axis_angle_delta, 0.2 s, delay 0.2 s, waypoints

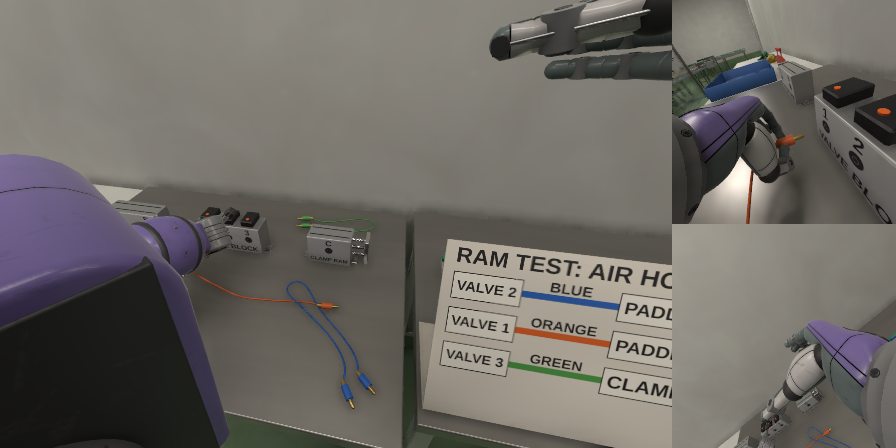R 355 102 573, 1 97 -23, 100 -1 -1, 96, tips 15 -12 123, 21 106 124, 4 106 125, -13 107 122. L 298 726 39, 22 32 -92, 49 -85 -18, 3, tips 18 -34 106, 18 -59 108, 6 -45 62, -10 -43 56. Base. Head 41 38. Camera 108 57 591, 60 52 -61, 66 -75 0

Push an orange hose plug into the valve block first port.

right position: 0.1 0.0 0.0; rotation: -0.02 0.81 -0.59 0.1
left position: 2.0 1.3 0.0; rotation: -0.35 0.64 0.68 3.1; gripper: 0.0; thumb: 0.0 -0.4 -0.2; index: 0.1 0.5 -0.3; middle: 0.0 0.1 0.1; ring: 0.0 0.1 0.0
base: 0.0 0.0 0.0
